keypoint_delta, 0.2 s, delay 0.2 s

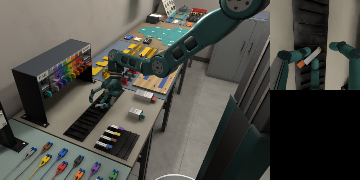R -126 650 788, -49 87 -10, -61 -25 75, 41, tips 0 -20 152, 40 23 152, -17 10 153. Base. Camera 684, 4 58 82, 100 -7 0

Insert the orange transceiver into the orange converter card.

R499504499503502498498500504t500501500i500499500m500500500
